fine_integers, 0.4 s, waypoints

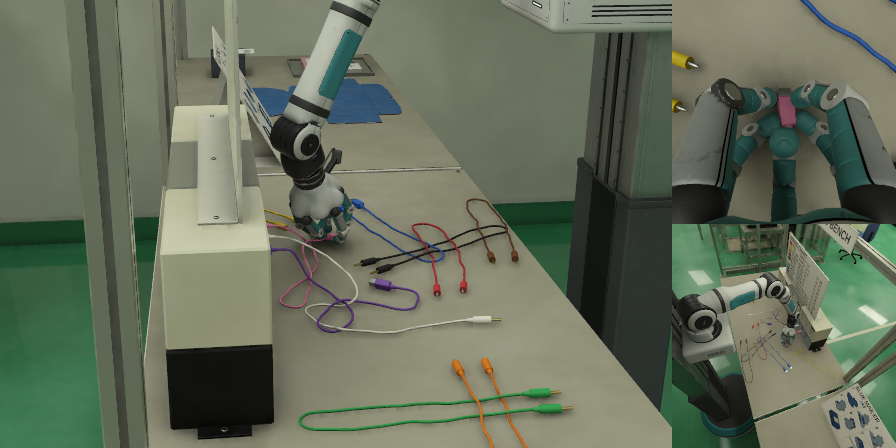R 534 99 15, -28 -37 -88, -6 93 -37, 26, tips 0 -25 147, 23 -8 147, 12 12 146, 13 -17 93, -10 -3 142. Base. Camera 747 1906 716, -12 -93 -35, -99 12 0
53424,9872,1485,49,-27980,5546,2610,0,-2466,14683,2287,-768,14665,1239,1191,14569,1268,-1711,9348,-960,-337,14232,0,0,0

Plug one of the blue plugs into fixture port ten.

53300,9621,1131,65,-27987,5644,1129,0,-2464,14684,2278,-769,14669,178,384,14027,1250,-1734,9368,92,254,13410,2,19,-1
